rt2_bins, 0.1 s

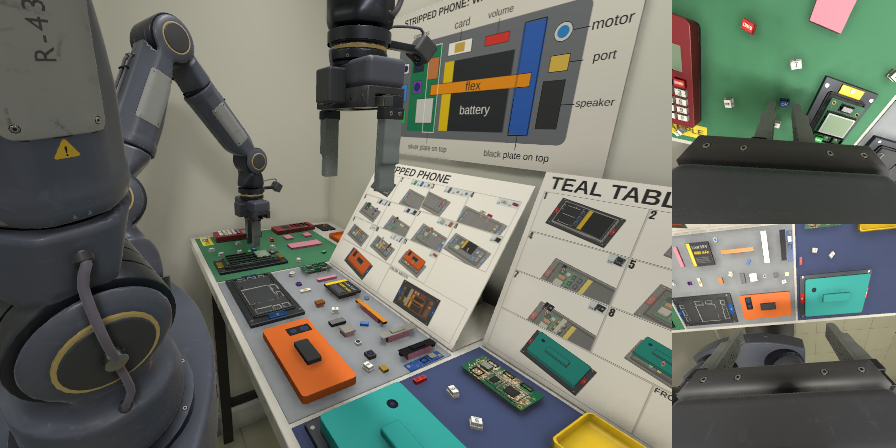R 339 -165 295, 0 0 -100, 0 -100 0, 110. L 369 387 35, 0 0 -100, 23 -97 0, 21. Base. Camera 114 -512 348, 48 83 -28, 87 -50 3

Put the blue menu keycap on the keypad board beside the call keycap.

0 128 128 128 128 128 128 0 128 128 125 128 128 128 207 128 128 128
